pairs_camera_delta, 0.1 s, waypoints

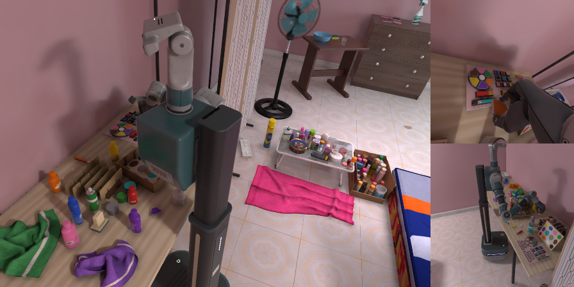R -342 -121 1496, -9 79 60, -55 -55 63, 17, tips 15 24 125, 15 68 125, 6 44 65, -10 42 57, -21 41 52. Base. Camera 988, 9 -79 -61

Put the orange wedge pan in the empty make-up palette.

position x=+50 y=-19 z=+26 rotation rx=-1.1 ry=+12.2 rz=+8.7 grip=-15 thumb thumb_x=+1 thumb_y=+8 thumb_z=-1 index index_x=+1 index_y=-9 index_z=-2 middle middle_x=+0 middle_y=+0 middle_z=+1 ring ring_x=+0 ring_y=-1 ring_z=+1 little little_x=+0 little_y=+0 little_z=+0 | base forward=+0 left=+0 turn_left=+0.0
